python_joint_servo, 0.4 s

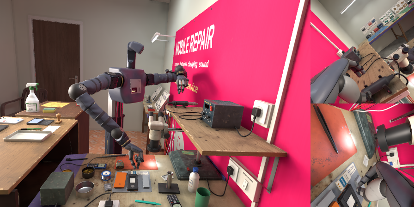R joints 72 71 -120 103 -9 -14 48, 489 -361 63, 41 -28 -87, 57 82 0, 0, tips 15 37 124, 16 53 126, 6 43 74, -10 40 66, -21 39 59. L joints 103 52 -82 122 80 -50 31, 490 60 469, 22 -25 -94, -63 70 -34, 46, tips 15 -16 124, 24 -77 126, 6 -77 125, -10 -40 66, -21 -39 59. Torso joints 762. Base. Camera 1062 -1046 630, -56 80 -21, 80 59 9
right.servo_j([1.261, 1.247, -2.088, 1.802, -0.157, -0.246, 0.841])
right.gripper.move(0.000)
right.move_thumb(0.015, 0.037, 0.124)
right.move_index(0.016, 0.053, 0.126)
right.move_middle(0.006, 0.043, 0.074)
right.move_ring(-0.010, 0.040, 0.066)
right.move_little(-0.021, 0.039, 0.059)
left.servo_j([1.802, 0.915, -1.437, 2.137, 1.403, -0.867, 0.548])
left.gripper.move(0.046)
left.move_thumb(0.015, -0.016, 0.124)
left.move_index(0.024, -0.077, 0.126)
left.move_middle(0.006, -0.077, 0.125)
left.move_ring(-0.010, -0.040, 0.066)
left.move_little(-0.021, -0.039, 0.059)
torso.move(0.762)
base.move(0.000, 0.000, 0.000)

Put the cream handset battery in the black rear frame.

right.servo_j([1.184, 1.233, -2.033, 1.833, -0.190, -0.361, 0.903])
right.gripper.move(0.038)
right.move_thumb(0.015, 0.011, 0.124)
right.move_index(0.015, 0.084, 0.126)
right.move_middle(0.006, 0.044, 0.074)
right.move_ring(-0.010, 0.040, 0.067)
right.move_little(-0.021, 0.039, 0.060)
left.move_little(-0.022, -0.039, 0.059)
